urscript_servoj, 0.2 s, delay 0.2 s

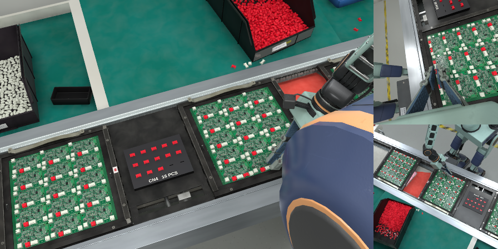R joints 2 32 1 119 41 46 39, 405 127 60, -15 48 -86, 96 29 0, 8. Torso joints 276. Base. Camera -141 300 898, 62 4 -78, -1 -100 -6
servoj([0.0400, 0.5670, 0.0238, 2.0852, 0.7087, 0.8082, 0.6753])
rq_move(240)
set_torso([0.276])
set_base([0.000, 0.000, 0.0000])

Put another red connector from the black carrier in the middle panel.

servoj([0.0450, 0.5621, 0.0255, 2.0983, 0.7134, 0.7994, 0.6645])
rq_move(245)
